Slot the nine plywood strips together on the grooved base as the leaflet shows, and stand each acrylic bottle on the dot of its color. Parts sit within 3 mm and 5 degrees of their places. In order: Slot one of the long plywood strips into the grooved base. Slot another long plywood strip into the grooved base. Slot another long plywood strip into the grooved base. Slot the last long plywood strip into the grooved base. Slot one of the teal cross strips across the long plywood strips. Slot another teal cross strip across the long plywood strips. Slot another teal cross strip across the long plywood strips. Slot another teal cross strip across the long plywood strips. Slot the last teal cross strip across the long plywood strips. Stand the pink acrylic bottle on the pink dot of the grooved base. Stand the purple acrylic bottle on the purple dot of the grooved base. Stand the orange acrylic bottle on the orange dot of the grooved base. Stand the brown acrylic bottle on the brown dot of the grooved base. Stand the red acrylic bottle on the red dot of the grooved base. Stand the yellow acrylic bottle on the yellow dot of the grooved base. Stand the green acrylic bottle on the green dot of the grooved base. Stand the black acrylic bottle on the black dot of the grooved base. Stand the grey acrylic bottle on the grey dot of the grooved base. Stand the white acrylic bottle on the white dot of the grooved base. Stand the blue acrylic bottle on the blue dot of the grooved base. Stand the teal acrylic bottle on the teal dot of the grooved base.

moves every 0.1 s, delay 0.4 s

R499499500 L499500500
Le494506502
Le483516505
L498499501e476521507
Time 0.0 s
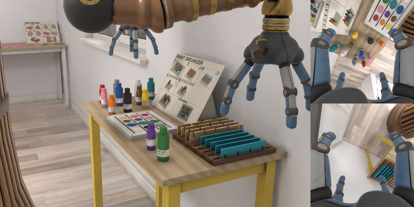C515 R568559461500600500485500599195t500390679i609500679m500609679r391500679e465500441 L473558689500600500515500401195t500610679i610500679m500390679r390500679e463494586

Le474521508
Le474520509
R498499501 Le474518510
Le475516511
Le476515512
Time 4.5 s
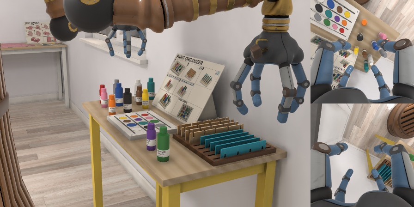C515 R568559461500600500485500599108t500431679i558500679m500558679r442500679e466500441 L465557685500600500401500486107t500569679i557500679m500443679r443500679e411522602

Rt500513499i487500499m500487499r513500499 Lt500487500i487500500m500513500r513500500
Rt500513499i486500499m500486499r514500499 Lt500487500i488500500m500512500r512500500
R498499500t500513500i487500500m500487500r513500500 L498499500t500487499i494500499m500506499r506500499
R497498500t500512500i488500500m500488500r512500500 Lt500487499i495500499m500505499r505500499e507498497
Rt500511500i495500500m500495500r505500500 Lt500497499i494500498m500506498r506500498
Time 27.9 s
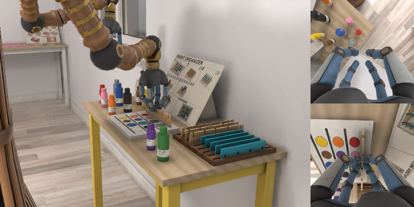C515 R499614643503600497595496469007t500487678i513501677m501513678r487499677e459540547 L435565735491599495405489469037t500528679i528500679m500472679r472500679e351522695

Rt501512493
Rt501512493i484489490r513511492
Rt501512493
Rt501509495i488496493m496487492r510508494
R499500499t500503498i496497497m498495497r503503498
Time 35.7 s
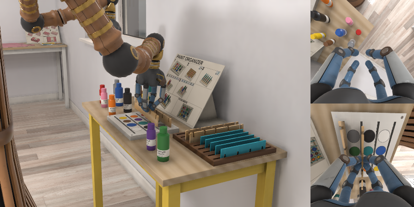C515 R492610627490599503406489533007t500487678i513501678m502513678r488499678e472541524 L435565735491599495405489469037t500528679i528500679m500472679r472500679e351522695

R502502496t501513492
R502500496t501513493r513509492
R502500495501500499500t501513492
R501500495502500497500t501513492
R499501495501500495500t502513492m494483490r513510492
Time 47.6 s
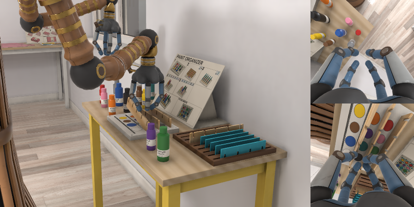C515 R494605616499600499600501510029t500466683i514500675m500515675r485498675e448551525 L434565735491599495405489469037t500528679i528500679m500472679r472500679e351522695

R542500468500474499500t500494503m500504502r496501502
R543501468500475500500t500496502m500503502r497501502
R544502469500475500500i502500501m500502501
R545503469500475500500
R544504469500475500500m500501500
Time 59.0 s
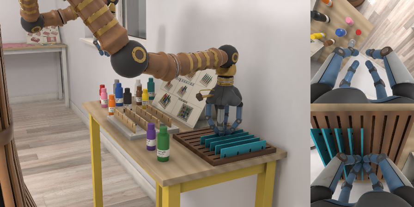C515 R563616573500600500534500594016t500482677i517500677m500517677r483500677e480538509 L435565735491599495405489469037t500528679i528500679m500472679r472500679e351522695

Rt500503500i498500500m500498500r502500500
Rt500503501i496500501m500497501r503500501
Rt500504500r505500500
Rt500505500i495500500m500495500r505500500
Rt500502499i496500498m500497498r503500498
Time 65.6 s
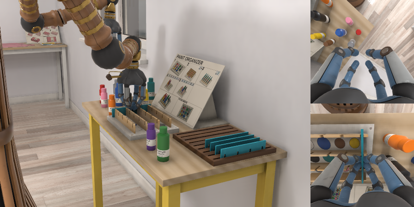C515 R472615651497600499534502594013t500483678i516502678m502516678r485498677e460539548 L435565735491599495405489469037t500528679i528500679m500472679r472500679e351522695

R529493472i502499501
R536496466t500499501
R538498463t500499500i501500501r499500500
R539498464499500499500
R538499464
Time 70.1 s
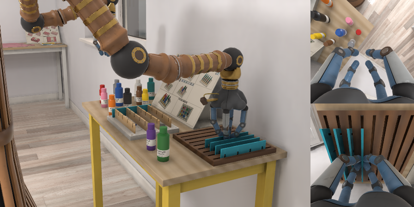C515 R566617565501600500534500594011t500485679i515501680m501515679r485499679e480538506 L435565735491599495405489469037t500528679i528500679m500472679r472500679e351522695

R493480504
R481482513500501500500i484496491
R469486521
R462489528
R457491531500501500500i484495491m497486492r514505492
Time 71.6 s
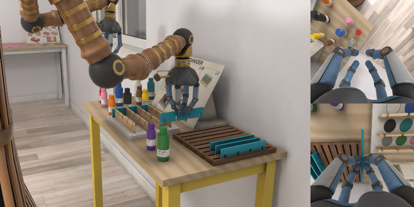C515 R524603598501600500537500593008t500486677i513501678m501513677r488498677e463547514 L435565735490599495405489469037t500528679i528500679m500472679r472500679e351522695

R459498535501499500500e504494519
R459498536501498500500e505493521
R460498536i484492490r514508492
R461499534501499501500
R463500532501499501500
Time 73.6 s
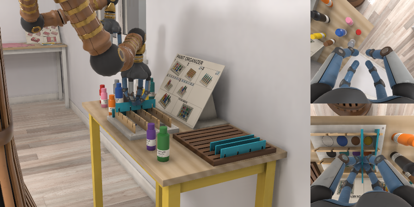C515 R478607640497600499534502594008t500486677i513501678m501513677r488498677e460543538 L435565735491599495405489469037t500528679i528500679m500472679r472500679e351522695

R499508498
R500509498
R500507499
R499504499
R499502499
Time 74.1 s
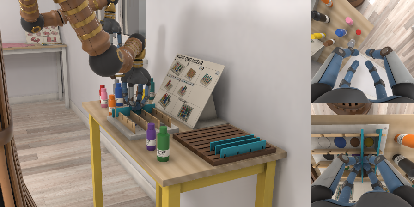C515 R477612640497600499534502594008t500486677i513501678m501513677r488498677e459543538 L435565735491599495405489469037t500528679i528500679m500472679r472500679e351522695

hold
hold
Rt501508495i488496493m496489494r510508494
Rt500503498i496497498m498496498r504503498
Rt500499500i501500500m500501500r499500500
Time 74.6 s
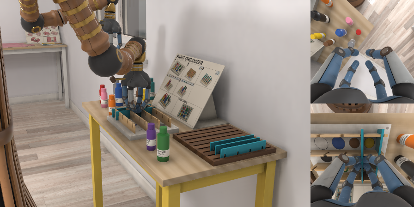C515 R478615640497600499534502594007t500486677i513501678m501513677r488498677e459544538 L435565735491599495405489469037t500528679i528500679m500472679r472500679e351522695

R499498498t500499500m500501500r499500500
R499496498t500498500i502499500m499502500r498501500
R500493499t500498500i502499500m499502500r498501500
R500487499t500496500i503499500m499503500r496501500
R501481497i503499499m499503499
R508482491t500499500
R517487483t500499500i503499500m500502500r497501500
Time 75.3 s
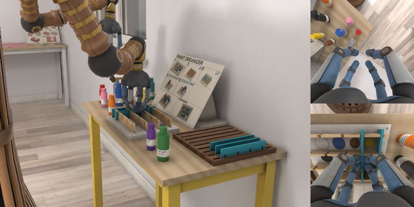C515 R477614640497600500534501594013t500484678i515502678m502516678r486498678e459544538 L435565735491599495405489469037t500528679i528500679m500472679r472500679e351522695

R527492474t500499501i503499501m499502502r497501501
R535496468m499502502r497501501e507502481
R538498466t500499501e508502481
R538498465i501500501e506502482
R538498465499500499500t500499500m500501500e505502483
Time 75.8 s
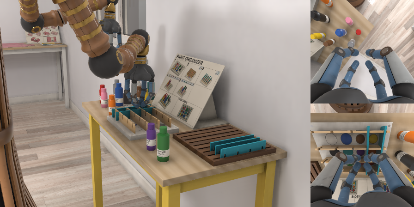C515 R483607635497600500534501594019t500480678i519501678m501519677r482499677e460544535 L435565735491599495405489469037t500528679i528500679m500472679r472500679e351522695

R538498465
R538499465
R538500465
R538501465
R537500465500500499500
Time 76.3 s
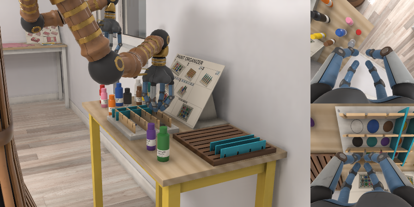C515 R504606617497600500534501594022t500479679i521500679m500521679r480500678e461547523 L435565735491599495405489469037t500528679i528500679m500472679r472500679e351522695

R538500465
R538501465
R538502465
R538502465e516492488
R538502464e517491487
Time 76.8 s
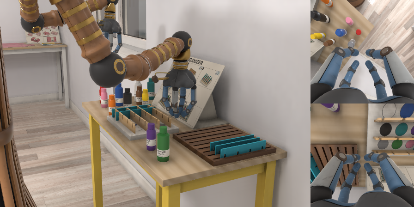C515 R525606598498600500534500594023t500478679i521500679m500521679r480500678e464547515 L435565735491599495405489469037t500528679i528500679m500472679r472500679e351522695

R538503465500500499500e517491489
R537503465
R537503465
R537504466
R534505468500500499500
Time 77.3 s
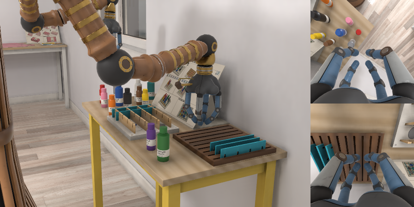C515 R546608579498600500534501594023t500478679i521500679m500521679r480500678e470544508 L435565735491599495405489469037t500528679i528500679m500472679r472500679e351522695

R527504474
R518503482
R508502491
hold
hold
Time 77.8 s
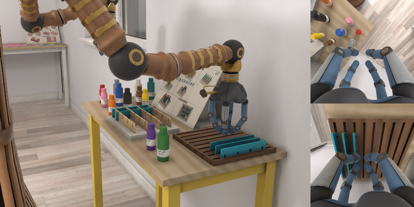C515 R565610563499600500534500594023t500478679i521500679m500521679r479500678e479539503 L435565735491599495405489469037t500528679i528500679m500472679r472500679e351522695

hold
R500506499500500499500t500502500i498500500m500498500r501500500
R500513499t500503498i495500497m500496498r504500498
R499514499t500502500i499500500m500499500r501500500
R499510499500501499500
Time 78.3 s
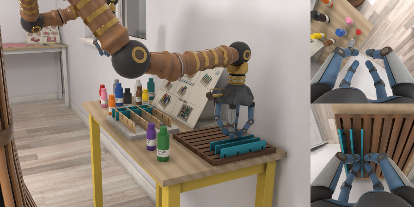C515 R570611558499600500534500594023t500478679i521500679m500521679r479500678e482537502 L435565735491599495405489469037t500528679i528500679m500472679r472500679e351522695

R499505499m500501501
hold
hold
Rt500503500i497500500m500498500r502500501
Rt500505500i495500500m500495500r504500501
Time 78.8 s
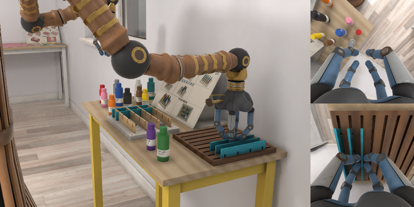C515 R570617558500600500534500594020t500481679i520500679m500520678r481500678e481537503 L435565735490599495405489469037t500528679i528500679m500472679r472500679e351522695

Rt500505500i495500500
Rt500505500i494500500m500495500r506500500
Rt500500499i499500500m500499500r506500500
Rt500502499i497499499m500498499r503500499
Rt500507496i490499494m499491495r508501495
Rt500512494i483499490m499484491r514501490
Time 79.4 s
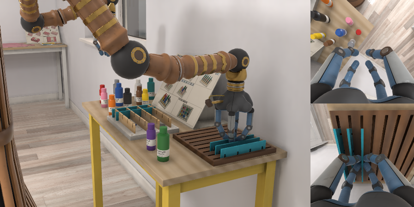C515 R570617558501600500534500594015t500484679i517500679m500518679r483500679e481538503 L435565735491599495405489469037t500528679i528500679m500472679r472500679e351522695

R499498499t500514492i479499487m499480488r519502488
R499490499i481497488r517502489
R497482500m497482489r515502490
R489481508
R478485517i482496489m497483490r515503491
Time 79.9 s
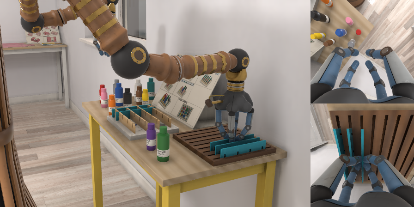C515 R570617558501600500534500594008t500487678i514502679m502514678r488499678e481538503 L435565735491599495405489469037t500528679i528500679m500472679r472500679e351522695

R467489525e488508504
R461491530
R459492531
R458492532i482495489m496483490r515504491
R458493532
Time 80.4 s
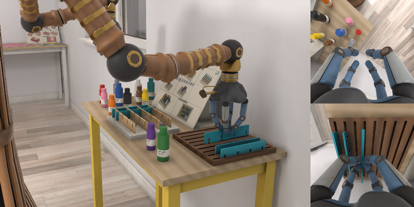C515 R563609564501600500534500594007t500487678i513502678m502514678r488499677e478540503 L435565735490599495405489469037t500528679i528500679m500472679r472500679e351522695

R458494532
R459494531i482494489
R459494531
R458494532501499500500
R458494532
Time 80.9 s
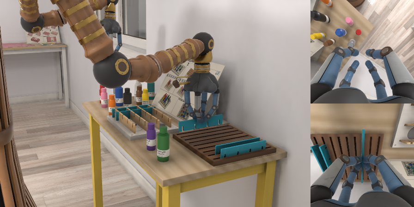C515 R541605582501600500534500594007t500487678i513502678m502514678r488499678e468546508 L435565735491599495405489469037t500528679i528500679m500472679r472500679e351522695

R459495532t501512493i482493489r515505491
R459496532e500498513
R458496532
R459497532
R458498532t501512493i481492488m495483489r515506491
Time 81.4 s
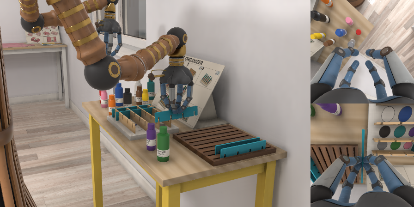C515 R518602600501600500534499594007t500487678i513502678m502514678r488499678e460549514 L435565735490599495405489469037t500528679i528500679m500472679r472500679e351522695

R459497531
R461498529
R466500525
R478505516
R490508507t501512493i481491488r515507491
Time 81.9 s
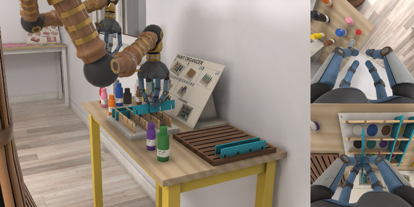C515 R496601619501600500534500594007t500487678i513502678m502513678r488499678e458548522 L435565735490599495405489469037t500528679i528500679m500472679r472500679e351522695

R496506501
hold
R500499498
Rt501512493i481490488m494483490
R500500499t501512493
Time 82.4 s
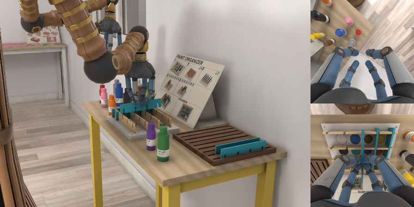C515 R483603629501600500534500594007t500487678i513502678m502513678r488499678e457547529 L435565735491599495405489469037t500528679i528500679m500472679r472500679e351522695

R499503498500500502500t501512493
R499506497500499503500t501512493r514508491
R500508497t501512493i481489488
R499510498t502512493
R499511499t502512493m493483489
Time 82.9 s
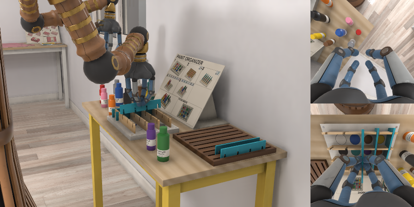C515 R483603629501600500534500594007t500487678i513502678m502513678r488499678e457547529 L435565735491599495405489469037t500528679i528500679m500472679r472500679e351522695

R499510499t502512493
R500508499t502512493
R500507498t502512493m493483490
R499508498t502512493
R499508499t502512493
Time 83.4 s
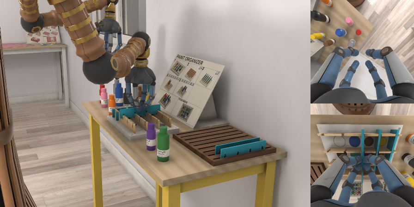C515 R483609629498600500533501594007t500487678i513502678m502513678r488499678e456548528 L435565735491599495405489469037t500528679i528500679m500472679r472500679e351522695

R500507499t502512493r514509492
R500505498t502512493
Rt502512493
Rt502512493r514509491
Rt502512493m492483489
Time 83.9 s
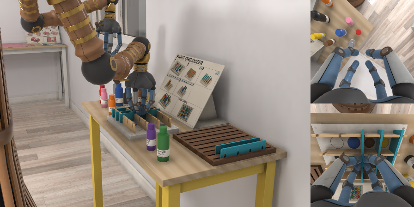C515 R483614629498600500533501594007t500487678i513501678m501513678r488499678e455548528 L435565735491599495405489469037t500528679i528500679m500472679r472500679e351522695

Rt502512493
Rt501509495i486496492m496487493r511504494
R500501499t500503498i495497497m498495497r504502498
Rt500499500i501500500m500501500r499500500
R499500499t500499500i501500500m500501500
R499499499t500499500i502500500m499502500r498501500
R499497499t500498500i502499500m499502500r498501500
R499493499t500495500i506499500m499506500r494501500
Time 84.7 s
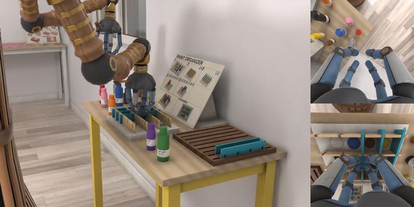C515 R483615629498600500533501594007t500487678i513502678m502514678r488499678e455548528 L435565735491599495405489469037t500528679i528500679m500472679r472500679e351522695

R500486498t500493500i507498500m498507500r492502500
R502481497m498505501r494501501
R510482490t500498500i502499501m499502501e509497497
R520487481e508499492
R531492472
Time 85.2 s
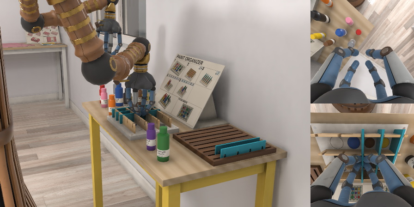C515 R483614629498600500533500594014t500483679i517502678m502517678r484498678e455548528 L435565735490599495405489469037t500528679i528500679m500472679r472500679e351522695

R537496466i500499500
R541497464
R541498464
R540498464
R540499464
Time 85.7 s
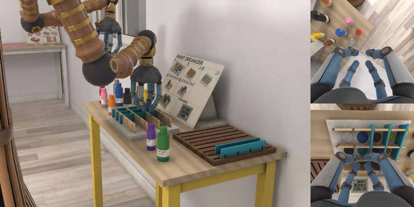C515 R491606622498600501533500595024t500479679i521501679m500522679r478500679e456549524 L435565735491599495405489469037t500528679i528500679m500472679r472500679e351522695

R541499464499501499500
R541500464
R541501463e516495487
R540501463
R540501464
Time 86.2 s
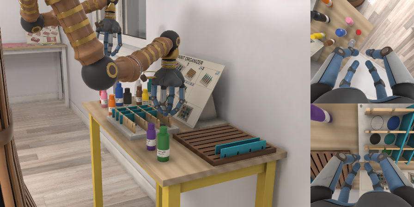C515 R514606602498600501533500595024t500478679i522500679m500522679r478500679e458549515 L435565735491599495405489469037t500528679i528500679m500472679r472500679e351522695

R541501464
R541502464
R540503464
R540504464500501499500
R540504464
